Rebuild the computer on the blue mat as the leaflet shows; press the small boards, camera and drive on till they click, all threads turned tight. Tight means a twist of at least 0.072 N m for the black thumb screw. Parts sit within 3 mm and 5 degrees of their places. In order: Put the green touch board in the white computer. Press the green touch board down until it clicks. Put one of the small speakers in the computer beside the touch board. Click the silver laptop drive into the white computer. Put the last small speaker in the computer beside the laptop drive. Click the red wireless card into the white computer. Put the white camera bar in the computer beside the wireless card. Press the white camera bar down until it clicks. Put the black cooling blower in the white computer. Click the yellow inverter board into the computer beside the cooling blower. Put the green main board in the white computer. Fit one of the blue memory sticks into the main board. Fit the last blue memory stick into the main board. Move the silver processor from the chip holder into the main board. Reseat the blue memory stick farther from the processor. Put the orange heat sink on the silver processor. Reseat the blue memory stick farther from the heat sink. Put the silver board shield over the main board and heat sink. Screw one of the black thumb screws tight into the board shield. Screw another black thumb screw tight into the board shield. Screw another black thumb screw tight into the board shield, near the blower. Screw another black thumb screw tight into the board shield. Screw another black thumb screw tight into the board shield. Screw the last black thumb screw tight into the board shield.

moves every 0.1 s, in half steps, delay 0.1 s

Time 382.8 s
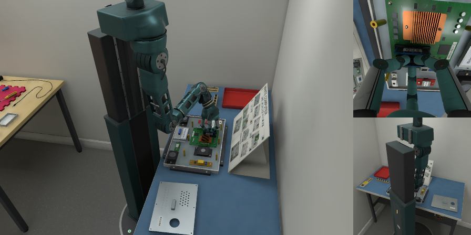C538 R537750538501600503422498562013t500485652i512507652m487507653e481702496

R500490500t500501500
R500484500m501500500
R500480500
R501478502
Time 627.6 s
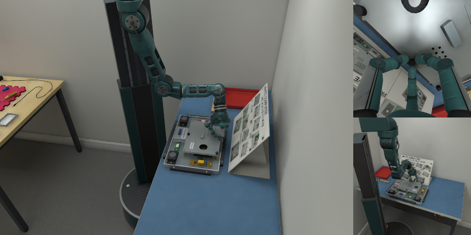C538 R547746518499600500476500597018t500482652i514508651m484509652e480681541

R500502500501386498500i502501501m499501500
R500500500501406498500t500503501i499499502m503498501
R502498501499442497500i498499501
R502500501500472496500i497498501
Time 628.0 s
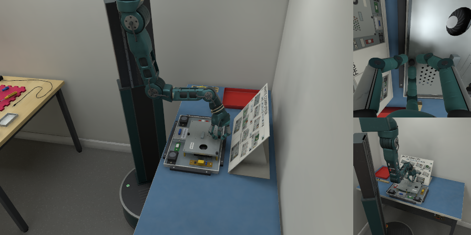C538 R547746518499600499417500556019t500482652i515509652m484509653e469683540

R500500500501490498500i499499499m501499499
R500500500t500505498i494497497m506497497
Rt500502500i498499500m502499500
Rt500503499i497498499m504498499
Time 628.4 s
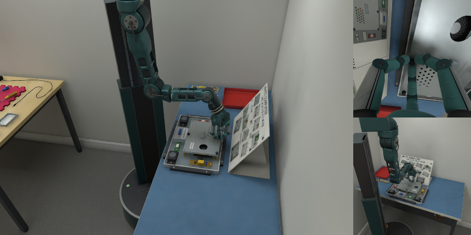C538 R547746518500600499413500550011t500486652i511507651m488507652e467684540

Rt500506497i493496496m508495495
Rt500508496i490494494m511493493
R500502500
hold
hold
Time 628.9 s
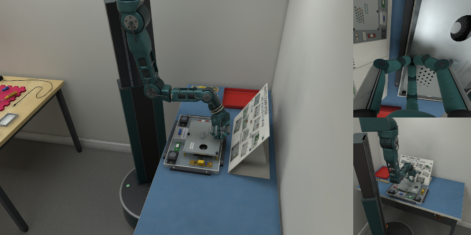C538 R547746518500600499414501550008t500488651i510506651m489506651e467684540

R500500500500508500500
R500500500500520500500
R499502502502552501500
R499502502502586501500
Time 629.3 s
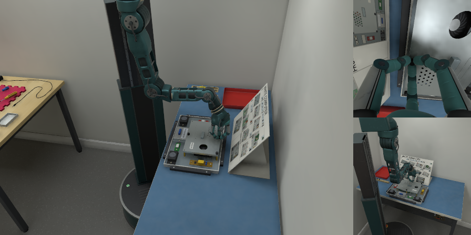C538 R547746518500600499419501558008t500488652i510506651m489506651e468684540

R499502502500610500500
R499502502500618500500t500508496i489494494m511493494
R500500500500622500500t500510495i488493493m513492493
R502500501499624502500t500509495
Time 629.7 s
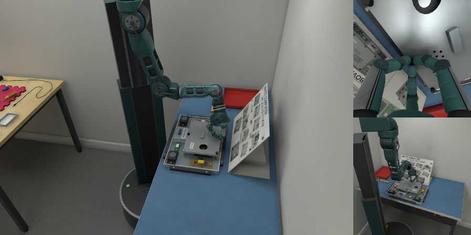C538 R547746518501600500482500598008t500488652i510506651m489506651e476682541

R502500501499626502500t500504498i495497497m506497497
R502500501499622502500t500499500i501500500m499500500
R501500498501554503500t500499500m499501500
R501500498501462503500t500498500i501501500m498501500
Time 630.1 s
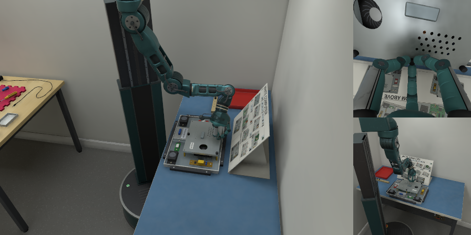C538 R547746518501600499561501579010t500487652i511507651m488507652e491677539

R499502502502398501500t500498500i501501500m498501500
R497500501500378500500t500496500i502501500m496502500
R496500499500376500500t500496500i503502500
R498500499500376500500
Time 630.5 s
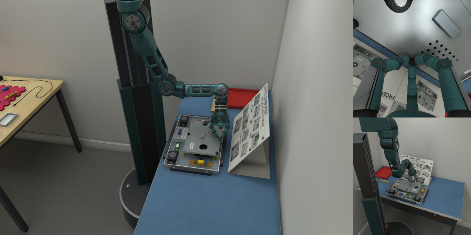C538 R547746518500600500497500600016t500484652i513508651m486508652e483680540

R500500500500380500500t500498500m498501500
R500500500501386498500i502501501m498501501
R500500500499408497500t500503501i498499501m503498501
R501500498499442497500m503498501
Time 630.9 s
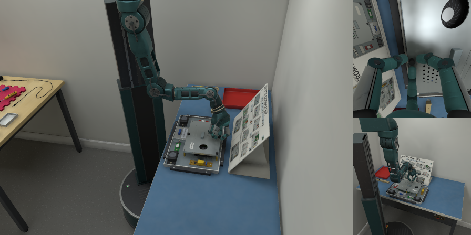C538 R547746518499600500425500566021t500481652i516509652m483510652e470683540

R500500500501474498500t500504500i496498500m504498500
R500500500503500499500i498499500
R499500502503530499500t500504498i495497497m505497497
R499500502500568500500t500508497i490494495m510494495
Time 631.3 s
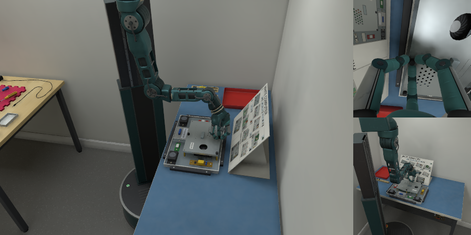C538 R547746518500600500416500554013t500485652i513507652m487507652e467684540

R500502500500596500500t500500501i500500501m500500501
R500500500500614500500t500503499i496498499m504497498
R500500500500622500500t500508496i490494495m511494494
R503500499500624500500t500512493i486492491m515491490
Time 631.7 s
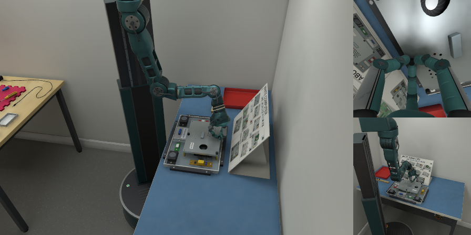C538 R547746518501600500470500595010t500486652i511506652m488507652e474682541

R503500499500624500500t500508496i491495494m511494494
R503500499500622500500t500501500i498499499m503498499
R501498498499600502500t500498501i501501501m499501501
R501498498501518503500t500497501i502501501m498501501
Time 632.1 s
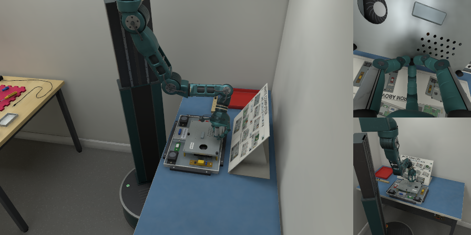C538 R547746518501600499553500585009t500487652i511506651m489506652e489678540

R501500498502432501500t500497500i502501500m498501500
R499502502502386501500t500497500i502501500m497502500
R497500501500376500500t500495500i504503500m495503500
R497500501500374500500t500495500i505503500
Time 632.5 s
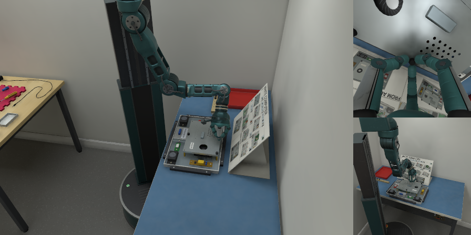C538 R547746518500600500511500599016t500483652i513508652m486508652e486679540

R500500500500376500500
R501500498501382498500t500499500i502501500
R501500498501390498500t500501500i499499500m501499500
R501500498500420496500t500504500i496498500m504498500
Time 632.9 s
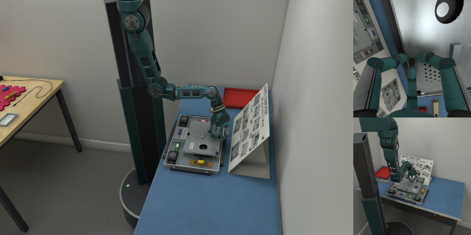C538 R547746518499600500432499574024t500479652i518510652m483510652e472683541

R502500501500456496500t500504500
R502500501501488498500t500504500i496498500m504498500
R500500500500510500500t500504500i496498500m504498500
R500500500500544500500t500504500
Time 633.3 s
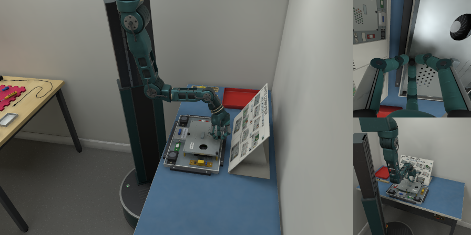C538 R547746518500600499415500553015t500484652i514508652m487508652e467684540

R499500502500580500500t500502499i497498498m503498498
R500500500501604498500t500505497i492496495m508495495
R501500498500618500500t500510494i487493492m514492491
R503500499500622500500t500511494m514492491
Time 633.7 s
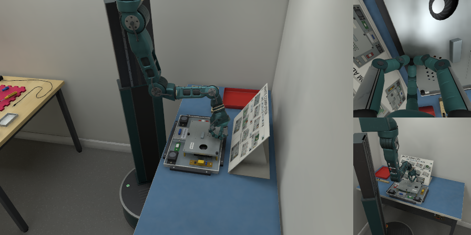C538 R547746518500600500457500590009t500486651i510506651m489506652e472683541

R503500499500624500500
R501498498500624500500t500505498i494497497m507496496
R501498498500624500500t500499500i500500501m500500501
R501498498499572502500i501501500m499501500
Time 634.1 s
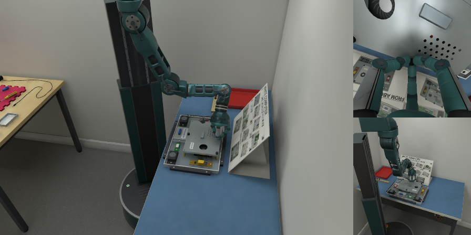C538 R547746518501600500542500591008t500487651i510506651m489506651e487678540

R501498498501480503500t500498500i501501500m498501500
R500500500502406501500t500497500i501501499m498501499
R497500501500380500500t500497500i501501499m497502500
R496500500500376500500i501501499
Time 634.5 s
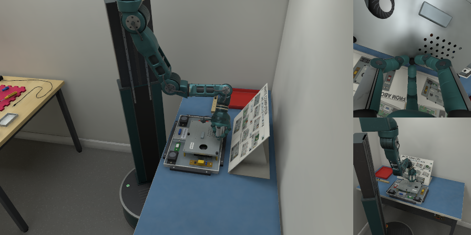C538 R547746518500600500523500597014t500484651i513507651m487507651e488678540

R498500499500374500500
R501500498500380500500t500498501i503502501m498501501
R502500501501386498500m498501501
R502500501501400498500t500501501i500500502m502499501
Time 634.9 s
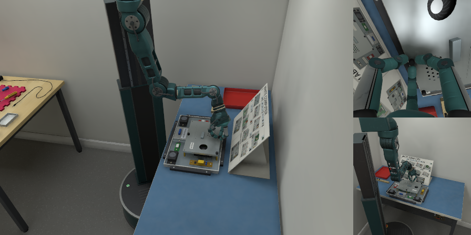C538 R547746518499600499442500581018t500482652i514508651m485509652e473683541

R500500500501432496500t500504501m503498501
R500500500501466498500i497498501m504498500
R500500500501488498500t500505500i496498500m504498500
Rt500503499i495497498m505497498
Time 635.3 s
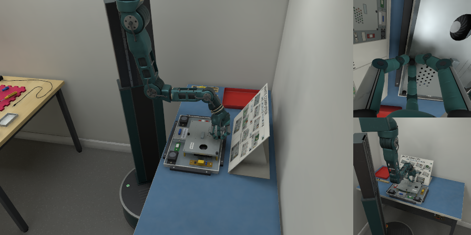C538 R547746518500600499414500550014t500485653i514508653m487507653e467684540

Rt500507497i491495495m510494495
Rt500508495i490494494m511493493
R500500500500502500500t500507496i492495495m510494494
R500500500500510500500
R500500500500526500500t500507497i491495495m510494494
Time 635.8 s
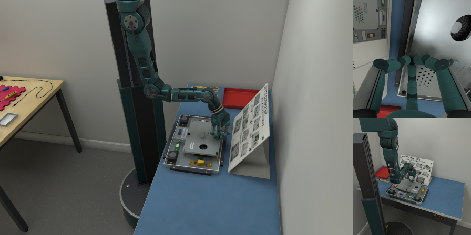C538 R547746518500600500414500550008t500488651i511506651m489506652e467684540

R498500499500560500500
R498500499500592500500
R500500500500610500500t500508496i491494495m511493494
R500500500500620500500t500509495i489493494m513492492
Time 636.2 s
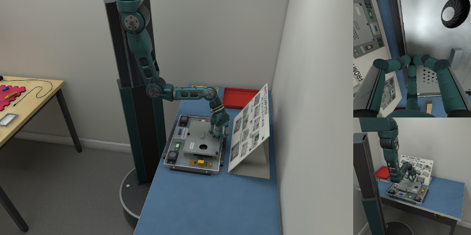C538 R547746518500600500439500579008t500487652i510506651m489506652e471683541

R500500500500624500500t500511494i487493492m515491491
R500500500500624500500t500509496i489494494m512493493
R500498500500624500500t500503499i496498498m505497498
R500498500501612503500t500499500i501500500m499500500
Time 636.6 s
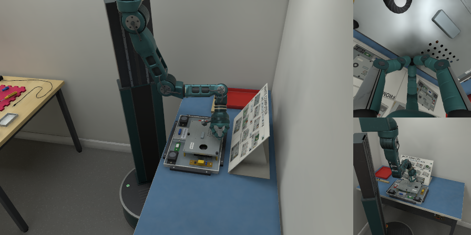C538 R547746518501600500520500598007t500488651i510506651m490506652e485679540

R500498500501534503500t500499500i501501500m499501500
R500500500499444502500t500498500i502501500m498501500
R498500499500390500500t500498500m498501500
R498500499500378500500t500495500i504502500m495503500
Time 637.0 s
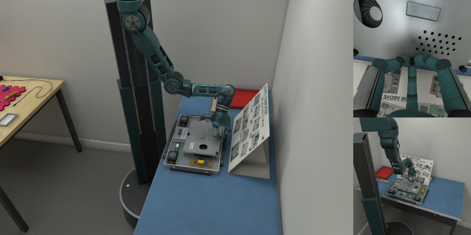C538 R547746518500600500545500589012t500486652i512507652m488507652e490677540

R498500499500376500500t500494500i504502500
R500500500500376500500t500496500
R500500500501380498500i503501500m498501500
R500500500501388498500i501501501
